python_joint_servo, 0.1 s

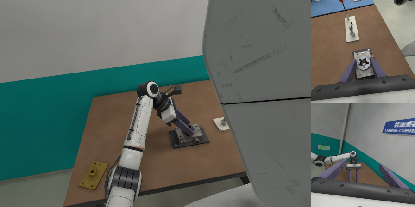R joints 21 36 34 135 -83 80 -16, 414 -224 344, 65 76 -7, 76 -64 14, 128. L joints 56 -6 -26 66 56 -102 123, 529 -82 67, -10 -59 -80, -99 17 0, 53. Torso joints 256. Base. Camera 76 136 586, 78 -15 -61, -24 -97 -8
right.servo_j([0.365, 0.625, 0.592, 2.349, -1.454, 1.397, -0.287])
right.gripper.move(0.128)
left.servo_j([0.986, -0.104, -0.454, 1.154, 0.970, -1.778, 2.152])
left.gripper.move(0.053)
torso.move(0.256)
base.move(0.000, 0.000, 0.000)

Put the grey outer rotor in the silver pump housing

left.servo_j([0.985, -0.105, -0.459, 1.152, 0.965, -1.779, 2.152])
left.gripper.move(0.043)
